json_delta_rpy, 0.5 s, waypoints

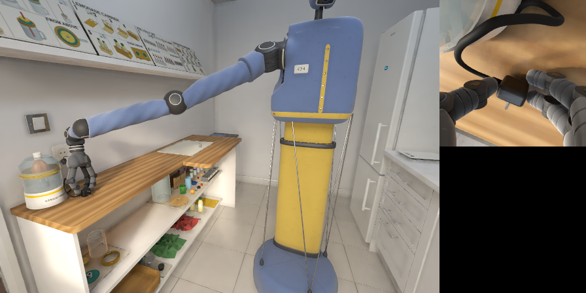R 750 -942 886, 16 22 -96, -93 -31 -22, 36, tips 0 -31 177, 15 27 178, -15 30 178. Base. Camera 1275 29 1328, -87 -41 -26, -43 91 0

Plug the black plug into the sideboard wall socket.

{"arm": {"position": {"x": 0.0, "y": 0.1, "z": -0.4}, "grip": 0.21, "thumb": {"thumb_x": 0.0, "thumb_y": -0.7, "thumb_z": -0.2}, "index": {"index_x": 0.0, "index_y": -8.3, "index_z": 0.6}, "middle": {"middle_x": 0.0, "middle_y": -0.9, "middle_z": -0.2}}, "base": {"forward": -0.1, "left": -0.1, "turn_left": 0.0}}
